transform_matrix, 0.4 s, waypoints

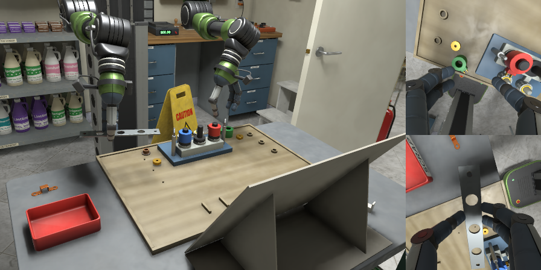R 613 -265 139, -7 -6 -100, -96 27 6, 22, tips 0 -20 145, 12 19 146, -12 19 146. L 563 113 120, -1 4 -100, 29 -95 -4, 58, tips 0 38 145, 12 -37 147, -12 -37 146. Base. Camera 1354 -480 523, -74 49 -45, 52 85 7
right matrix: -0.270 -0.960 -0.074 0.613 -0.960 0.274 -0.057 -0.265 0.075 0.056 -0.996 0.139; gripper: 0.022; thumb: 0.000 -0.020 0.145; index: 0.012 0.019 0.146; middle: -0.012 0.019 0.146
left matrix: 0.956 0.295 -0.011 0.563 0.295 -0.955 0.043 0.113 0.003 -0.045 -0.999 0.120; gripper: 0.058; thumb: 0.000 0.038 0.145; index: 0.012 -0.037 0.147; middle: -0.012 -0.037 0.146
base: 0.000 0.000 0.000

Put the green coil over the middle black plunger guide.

right matrix: -0.270 -0.960 -0.074 0.613 -0.960 0.274 -0.056 -0.265 0.074 0.056 -0.996 0.139; gripper: 0.007; thumb: 0.000 0.001 0.136; index: 0.012 0.003 0.141; middle: -0.012 -0.001 0.138
left matrix: 1.000 0.021 -0.002 0.547 0.021 -0.998 0.052 0.148 -0.001 -0.052 -0.999 0.074; gripper: 0.059; thumb: 0.000 0.039 0.145; middle: -0.012 -0.038 0.146
